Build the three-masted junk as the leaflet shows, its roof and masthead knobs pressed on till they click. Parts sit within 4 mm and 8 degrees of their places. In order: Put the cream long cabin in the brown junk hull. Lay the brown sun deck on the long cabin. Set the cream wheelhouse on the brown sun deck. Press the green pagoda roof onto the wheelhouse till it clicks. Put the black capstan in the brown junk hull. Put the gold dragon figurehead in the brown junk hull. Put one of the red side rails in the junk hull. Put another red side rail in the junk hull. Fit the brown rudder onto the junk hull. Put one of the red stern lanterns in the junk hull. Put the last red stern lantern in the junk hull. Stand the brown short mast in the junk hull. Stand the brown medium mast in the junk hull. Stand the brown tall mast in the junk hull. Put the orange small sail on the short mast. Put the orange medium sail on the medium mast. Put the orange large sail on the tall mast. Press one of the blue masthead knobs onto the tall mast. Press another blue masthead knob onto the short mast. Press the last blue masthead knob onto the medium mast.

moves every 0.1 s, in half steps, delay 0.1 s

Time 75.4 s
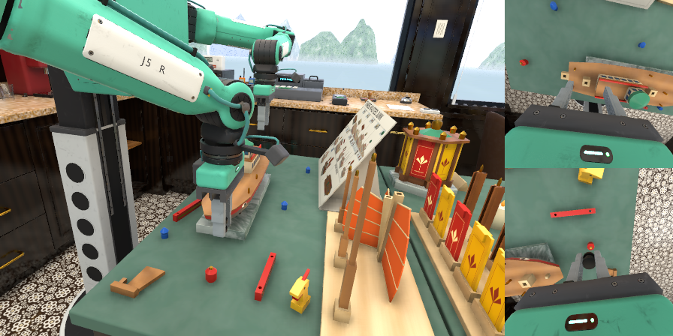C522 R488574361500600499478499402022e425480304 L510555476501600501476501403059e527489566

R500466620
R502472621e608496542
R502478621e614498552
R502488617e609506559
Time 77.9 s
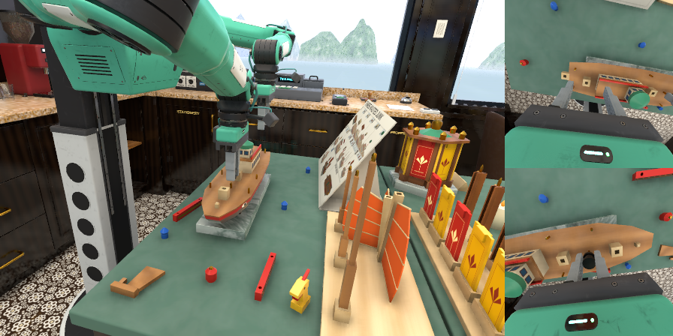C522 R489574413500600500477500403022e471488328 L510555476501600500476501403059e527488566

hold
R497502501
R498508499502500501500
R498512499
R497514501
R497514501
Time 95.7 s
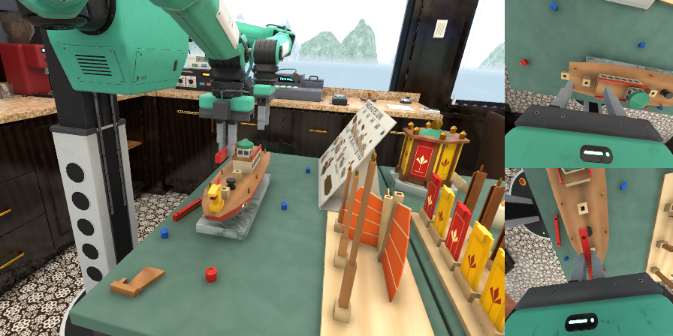C522 R485557410500600499597500476011e465471322 L510555476501600501476501403059e527489566

R465542570
R477552545500498500500
R485554524
R492544509
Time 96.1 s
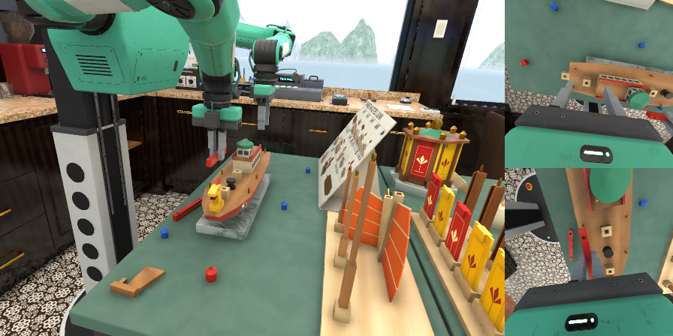C522 R479567423499600499597501478011e479479335 L511555476501600500476501403059e527489566

R496530502
R498520499
R498516499
hold
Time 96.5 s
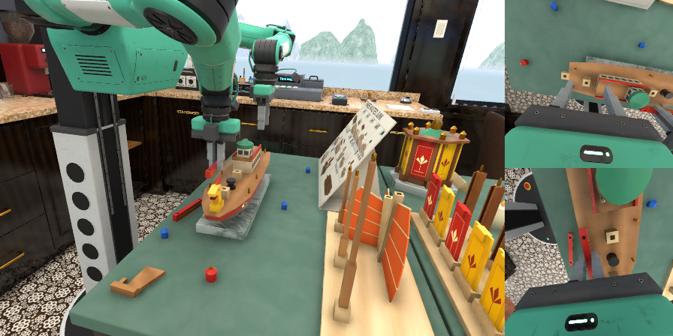C522 R478573423499600500597501477011e481485337 L510555476501600500476501403059e527489566

hold
R497498501
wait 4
R497500498
hold
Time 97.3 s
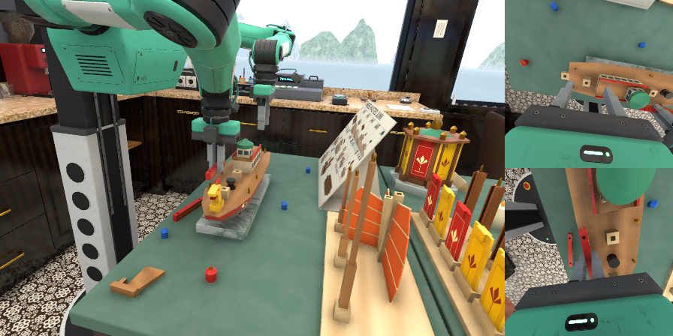C522 R478574424499600500597501478011e481486337 L510555476501600500476501403059e527489566

hold
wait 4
R499502502
R500506504
R501510506
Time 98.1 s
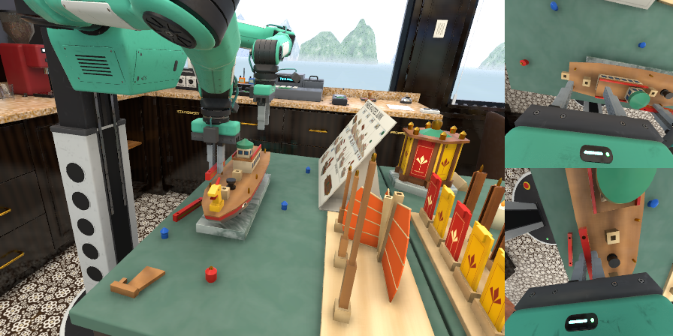C522 R478574423499600500597501478011e480486337 L510555476501600500476501403059e527489566

R500512504501500498500
R499514502
R497514501
R497514501
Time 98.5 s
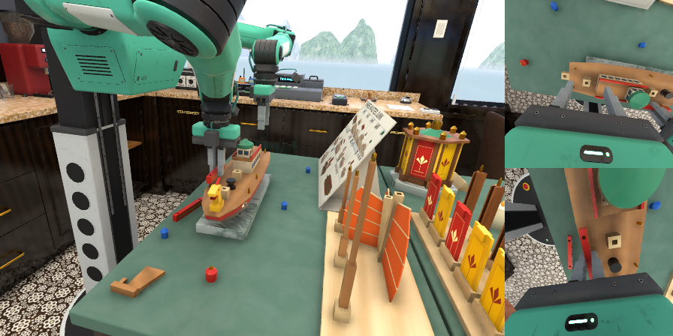C522 R478577424500600500597500478011e481488338 L511555476501600500476501403059e527489566

R499514502
R500512500
R498508499
R497504501
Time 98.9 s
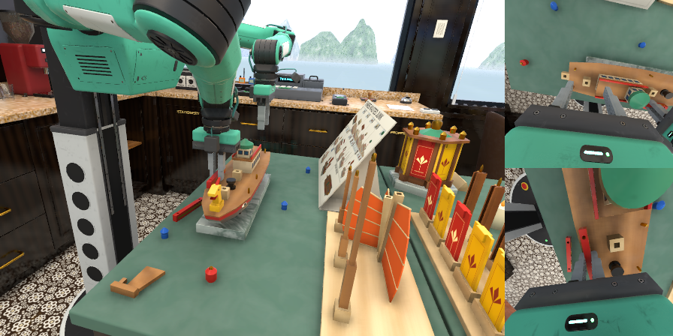C522 R478580424500600500597500478011e481490338 L510555476501600500476501403059e527489566

R497502501500500500500
hold
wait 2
R498502499500500500512
hold
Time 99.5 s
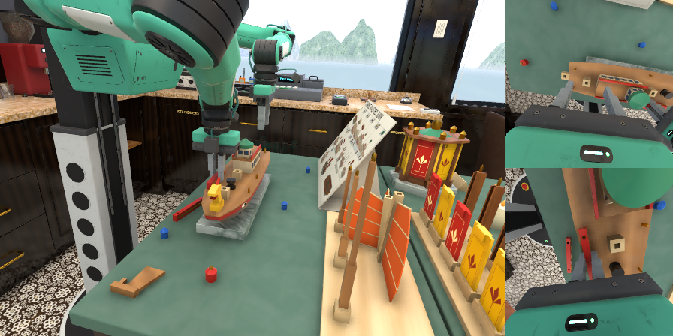C522 R478580424500600501597500478011e481491338 L510555476501600500476501403059e527489566

hold
R497502501
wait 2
R497490501 L498488499
R497476501 L498476499500500500468
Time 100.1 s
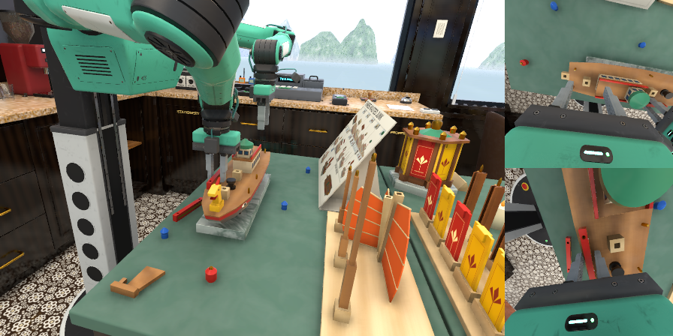C522 R478580424500600500597500478023e481491338 L510555476501600500476501403059e527489566

R498454496e499462494 L493464496500496500500
R496440488 L486458489500492500500
R497432463 L473464471499486497500
R495436436 L457480452500480496500
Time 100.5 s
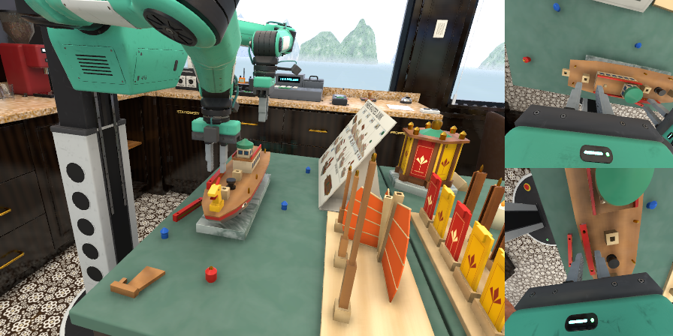C522 R478572423500600500597500478023e480484336 L510549475501600500479500402027e528485564

R493444409 L441498432500470496500
R495454391 L429514421499462494500
R495464384e367464415 L424526417500454493500
R493472383e360472427 L424534417500450493500
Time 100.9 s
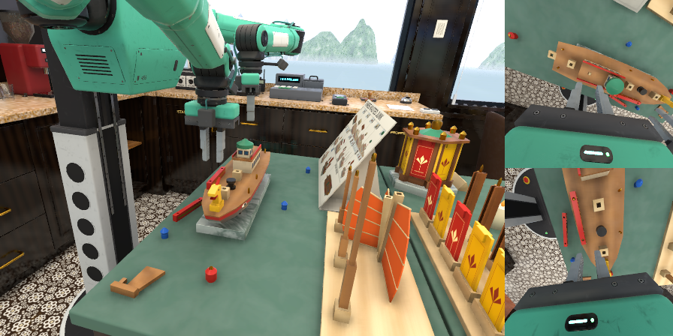C522 R478560405500600501597500478023e461473319 L498548462505600501500501400027e535488545

R494480381e355484438 L427542421501446491500
R496488382 L429548425503444492500
R496496382 L430554428503444492500
R496502382 L432560432503446492500
